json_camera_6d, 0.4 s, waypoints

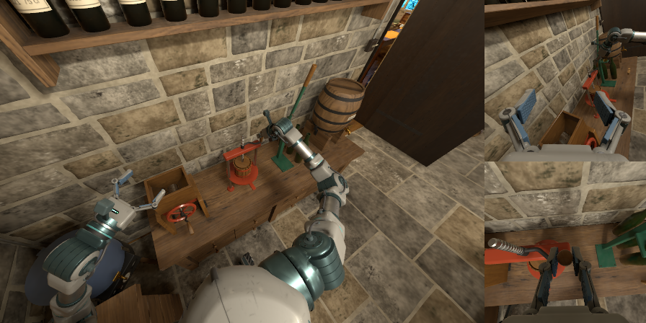R 107 -148 915, -30 -1 95, 89 -36 28, 24. L -281 59 490, 37 -68 63, 82 55 12, 96. Base. Camera 1697, 0 -62 -79
{"right": {"position": [0.107, -0.148, 0.915], "rotation": [-0.337, -0.935, -0.114, 0.892, -0.355, 0.278], "gripper": 0.024}, "left": {"position": [-0.281, 0.059, 0.490], "rotation": [0.428, -0.477, -0.768, 0.825, 0.554, 0.115], "gripper": 0.096}, "base": [0.000, 0.000, 0.000]}

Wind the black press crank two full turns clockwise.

{"right": {"position": [0.093, -0.080, 0.861], "rotation": [-0.347, -0.932, -0.104, 0.887, -0.362, 0.286], "gripper": 0.000}, "left": {"position": [-0.278, 0.058, 0.490], "rotation": [0.428, -0.476, -0.768, 0.825, 0.553, 0.117], "gripper": 0.096}, "base": [0.000, 0.000, 0.000]}
